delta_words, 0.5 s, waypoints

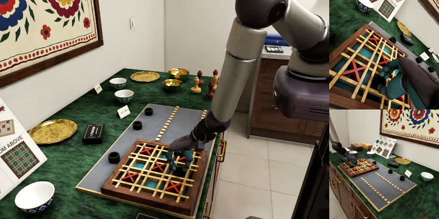R 49 580 686, 0 100 -1, -92 0 39, 21, tips 14 29 124, 23 65 125, 6 66 125, -10 40 66, -21 39 60. Base. Camera 643, 0 46 89, 100 1 0

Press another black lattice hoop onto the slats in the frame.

R right 1 up 13 tipaway 0 open 4t501497501i501502500m500500500l501500500 B500500500
